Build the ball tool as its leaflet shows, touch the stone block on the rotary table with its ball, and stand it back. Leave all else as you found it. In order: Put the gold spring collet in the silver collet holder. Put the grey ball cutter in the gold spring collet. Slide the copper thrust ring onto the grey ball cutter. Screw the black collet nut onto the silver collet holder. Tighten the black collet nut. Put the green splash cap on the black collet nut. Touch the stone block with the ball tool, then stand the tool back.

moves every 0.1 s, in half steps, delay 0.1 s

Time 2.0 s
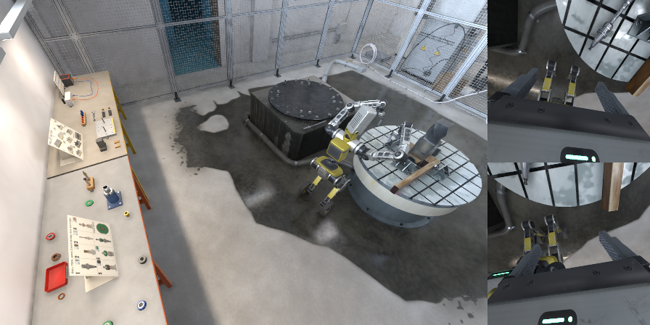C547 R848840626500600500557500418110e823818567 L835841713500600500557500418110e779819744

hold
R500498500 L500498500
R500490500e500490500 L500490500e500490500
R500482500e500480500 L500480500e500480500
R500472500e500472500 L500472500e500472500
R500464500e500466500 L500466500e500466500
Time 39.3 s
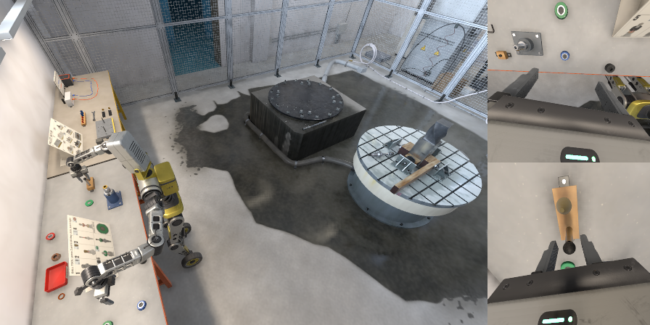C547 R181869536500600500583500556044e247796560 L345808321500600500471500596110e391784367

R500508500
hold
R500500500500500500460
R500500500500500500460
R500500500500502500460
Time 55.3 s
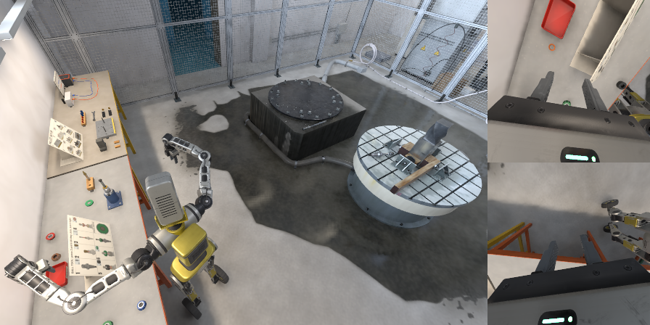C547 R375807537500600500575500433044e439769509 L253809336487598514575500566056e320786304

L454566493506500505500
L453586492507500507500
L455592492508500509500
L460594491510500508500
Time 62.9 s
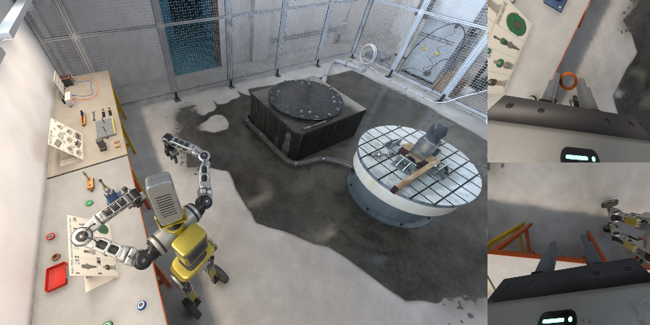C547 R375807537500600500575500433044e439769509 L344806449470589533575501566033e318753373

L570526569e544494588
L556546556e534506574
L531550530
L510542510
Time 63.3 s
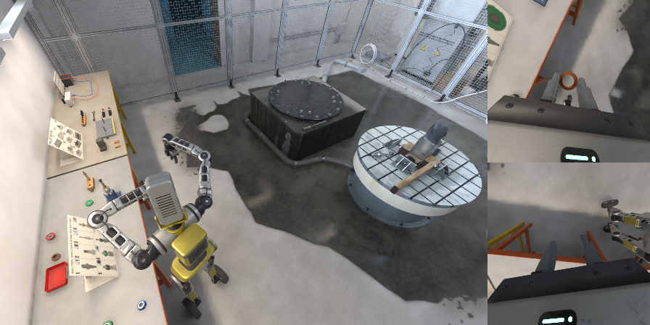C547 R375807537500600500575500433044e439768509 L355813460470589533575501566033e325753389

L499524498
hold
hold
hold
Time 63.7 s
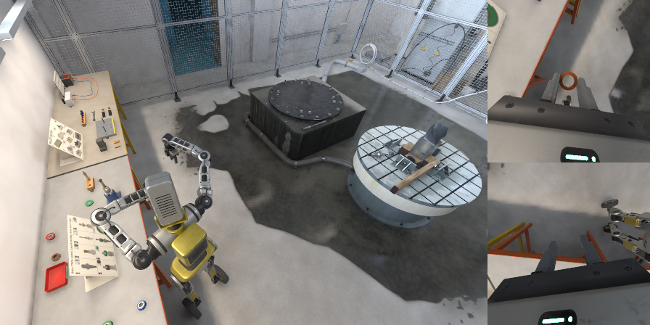C547 R375807537500600500575500433044e439769509 L356817460470589534575500566033e325754389

B499500499
B494500490
L500500500 B485500475
B475501458
R509498499 L507498500 B467502444
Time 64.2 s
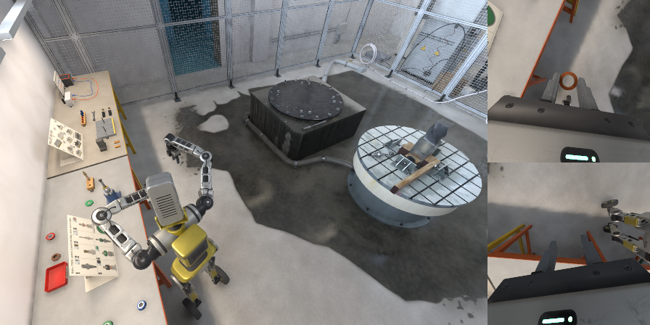C547 R385807537500600500571499430044e452768504 L362817461472589535578500562033e329755392

B463502436
B462502434
R500500500 B464502438
B469502447
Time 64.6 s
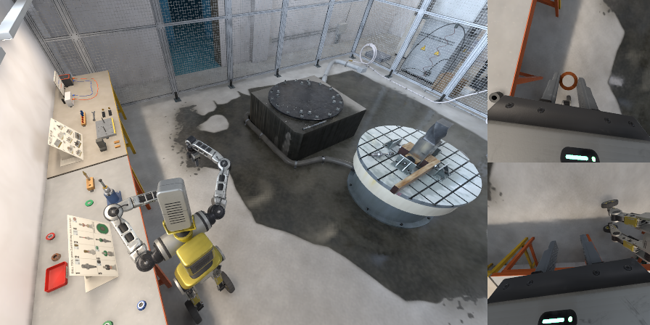C547 R426807529500600500557500418044e485769484 L388817459479589540588501547033e343754398

B477501461
R496500501 B488500479
B500500491
R493502505 L495502503 B514500489
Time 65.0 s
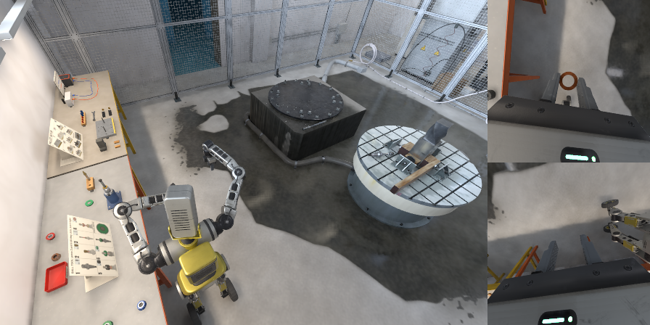C547 R446807522500600500548500412044e497769474 L402817456483589542593501537033e349754400

B527500476
B540499463
R502504503 B550498452
R502502503 B557497445
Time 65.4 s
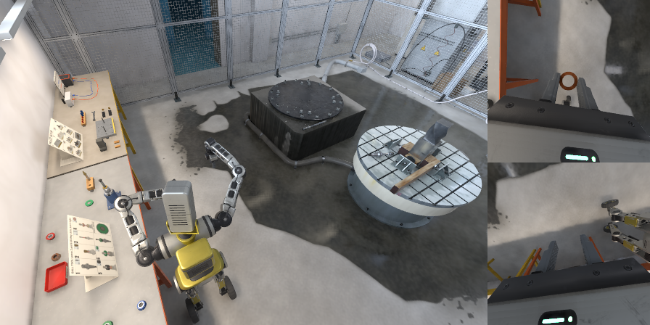C547 R453807534500600500539500408044e500769482 L403817473487589543596500528033e344754422

B561496441
L503500500 B562496440
B560497442
B554498448
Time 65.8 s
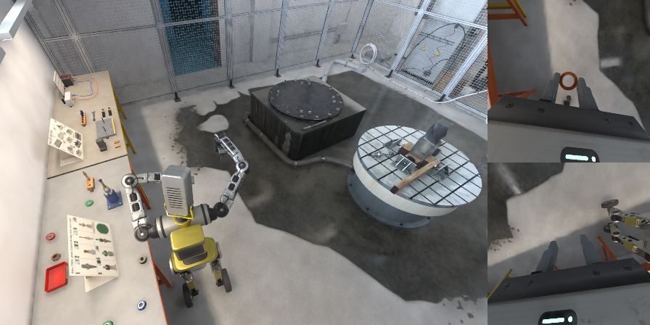C547 R470807553500600500522500402044e506769492 L410817501495589545599500511033e343754461

B545498456
B534498467
L500498497 B521499479
R498498497 L498498497 B508500493
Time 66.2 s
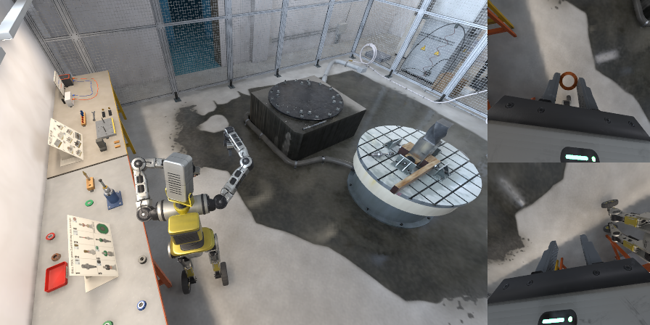C547 R481807562500600500512500401044e511769498 L416817517499589545600500501033e346754484

B504500503
B509500509
B518500514
B526501520
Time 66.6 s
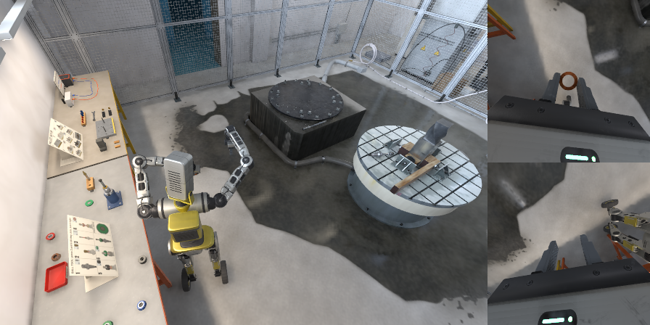C547 R479806564500600500513500401044e509769504 L414816519499589545600500501033e344754486

B533501525
R496500501 B539501530
L498500501 B545501535
B550502540
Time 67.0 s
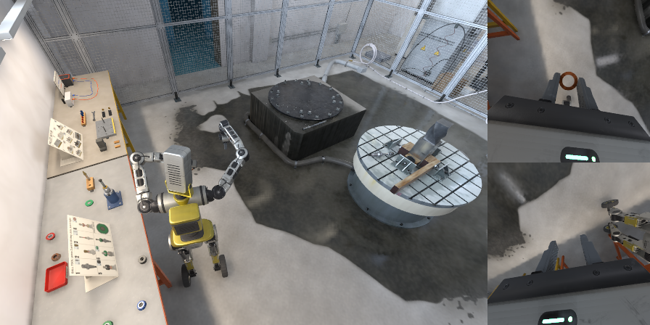C547 R461807587500600500523500403044e498769528 L401817536495589545599500511033e335754496

B555502544
B559503547
R498500501 B563503550
B567503553
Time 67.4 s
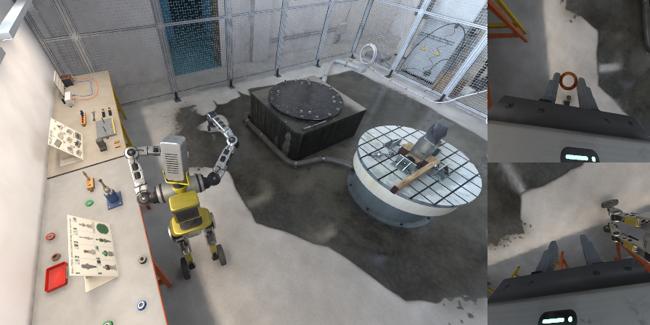C547 R436807613500600500534500406044e476769563 L382817554489589544597500523033e319754508

B569503556
B571504557
L499500498 B572504558
B573504558
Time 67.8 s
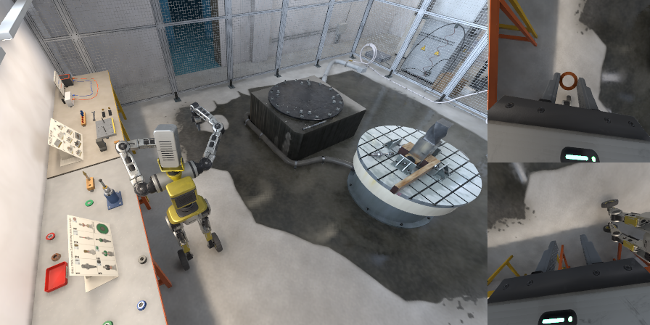C547 R396807643500600500549500413044e443769601 L353817576482589541592500539033e298754520

B573504558
B572504557
B570504556
L499500498 B567504554
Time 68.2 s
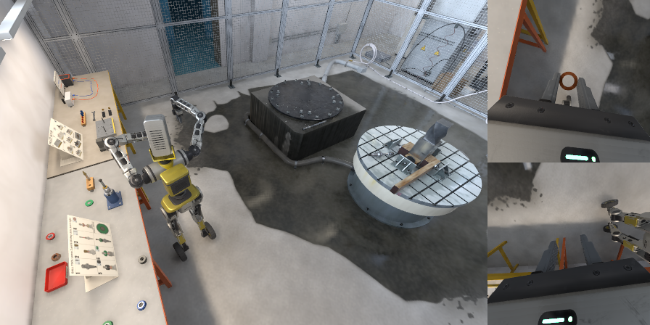C547 R344807668500600500565500424044e404769633 L315817595475589537583500556033e275754528

B564503551
B561502548
B557502545
B552502542
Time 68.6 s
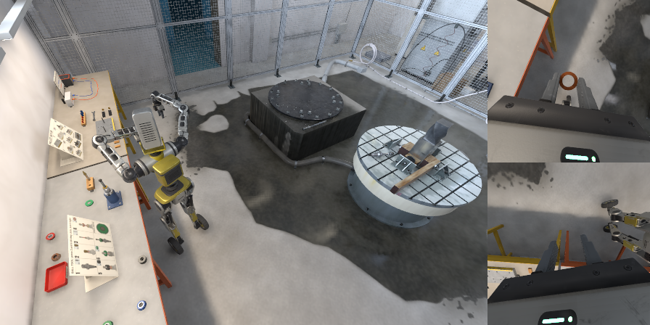C547 R302807681500600500576500435044e367769654 L284817604469589533574500568033e254755532

B546502538
B540501533
B534501527
L503498500 B528501522
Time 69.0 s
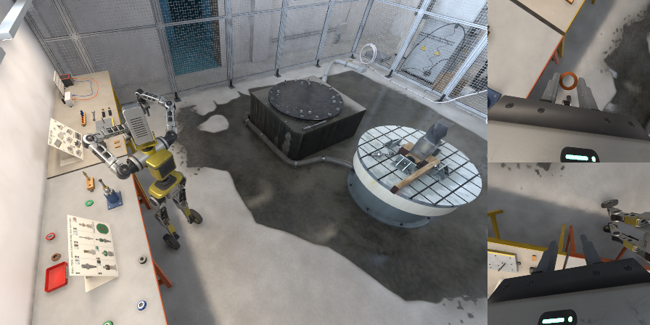C547 R272807686500600500582500443044e340768666 L262817607466589530566500575033e240755533

B521500517
R504498499 B514500511
B506500505
B501500504
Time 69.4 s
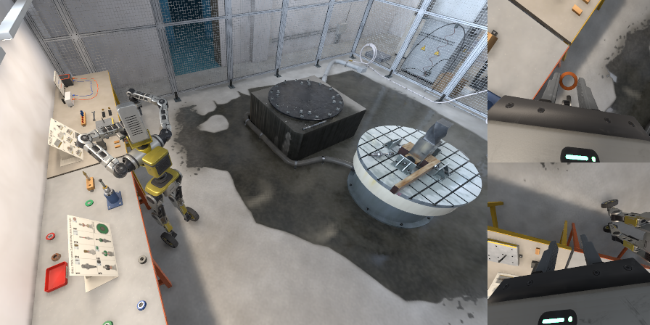C547 R262807687500600500584500446044e330769669 L254817608465589528564500577033e235755533

B500500509
B501500518
L498502501 B501500527
R497502500 B501500536
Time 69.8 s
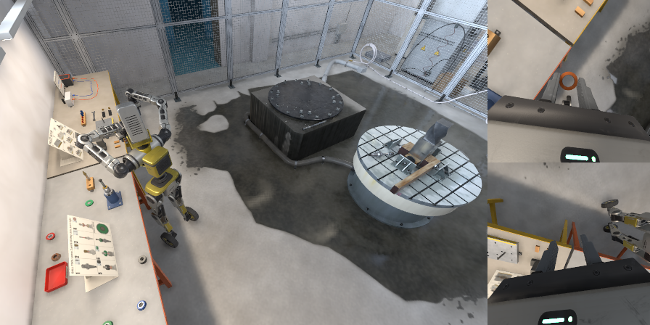C547 R257807684500600500586500449044e324769669 L252817605464589527561500579033e236754528

R499500498 B501500544
L499500498 B501500551
R497500500 B501500558
L499500498 B501500564
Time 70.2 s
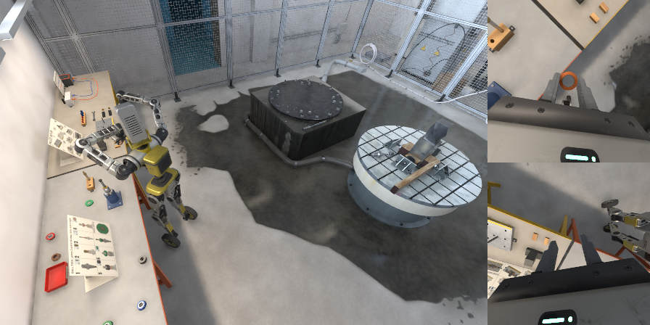C547 R238807673500600500592500461044e305769668 L245817594461589522549500587033e239755515

R499500498 B501500569
B501500573
R499500498 B501500577
B501500580
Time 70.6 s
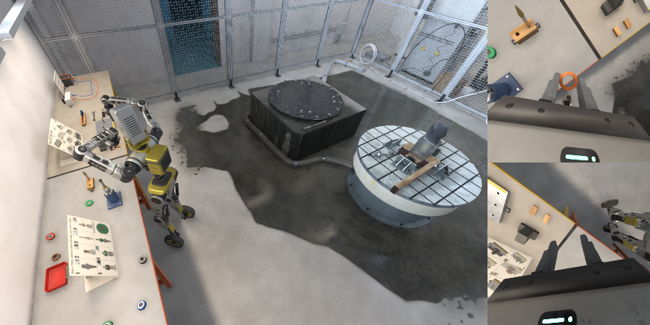C547 R210807648500600500599500485044e279769660 L235817573457589512527500596033e248755497

B501500582
B501500583
B501500583
B501500582
